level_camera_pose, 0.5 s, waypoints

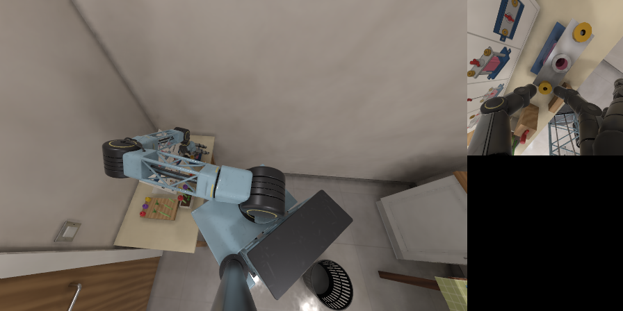R -331 1065 613, 0 100 -1, 92 0 39, 32, tips 0 -28 175, 30 124 157, 0 26 178, -30 125 157. Base. Camera 1182, 0 86 50, 100 0 0
R417766403500600499592500539032t500500500i500500500m500500500r500500500 B500500500

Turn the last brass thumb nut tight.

R417767403501600499576500565032
